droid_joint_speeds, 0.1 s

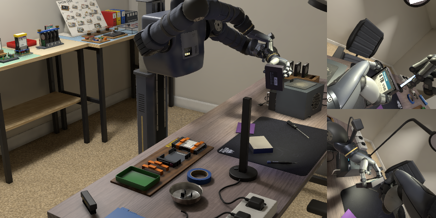R joints 123 13 -101 115 73 -63 70, 443 90 292, 18 -6 -98, 76 64 10, 0, tips 21 45 81, 17 48 125, 6 44 74, -10 40 66, -22 39 59. L joints 12 63 -23 127 75 -20 71, 480 136 231, 9 -97 -23, -100 -9 0, 71, tips 13 -5 125, 24 -90 125, 6 -91 125, -10 -43 56, -22 -41 51. Torso joints 623. Base. Camera 1332 -1643 798, -60 72 -36, 77 64 -1

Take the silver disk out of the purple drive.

[0.08, -0.45, 0.16, -0.55, 0.20, -0.15, -0.14, 1.00, 0.000, 0.000, 0.000, 0.000, 0.000, 0.000, 0.000, 0.000, 0.000, 0.000, 0.000, 0.000, 0.000, 0.000, 0.000, -0.23, -0.17, 0.05, -0.19, 1.96, 0.41, -1.80, 0.41, 0.000, 0.000, 0.000, 0.000, 0.000, 0.000, 0.000, 0.000, 0.000, 0.000, 0.000, 0.000, 0.000, 0.000, 0.000, -0.004, 0.000, 0.000, 0.00]
